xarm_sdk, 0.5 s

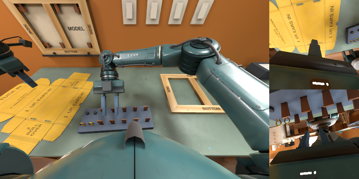R 277 92 907, -80 -5 -60, 6 -100 0, 34. L 381 428 956, 0 0 -100, -50 -86 0, 0. Base. Head 0 47. Camera 109 0 1216, 68 0 -73, 0 -100 0
right.set_servo_cartesian([277.3, 91.9, 906.5, 179.6, 53.4, 3.3])
right.set_gripper_position(263)
left.set_servo_cartesian([381.4, 427.8, 956.3, 179.8, 0.0, -30.2])
left.set_gripper_position(0)
base.move(0.0, 0.0, 0.0)
head.move(0.0, 47.1)

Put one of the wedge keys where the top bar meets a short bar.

right.set_servo_cartesian([277.2, 91.8, 906.6, 179.6, 53.4, 3.3])
left.set_servo_cartesian([381.3, 427.7, 956.4, 179.9, 0.0, -30.2])
left.set_gripper_position(2)
base.move(-3.7, 46.8, 0.0)
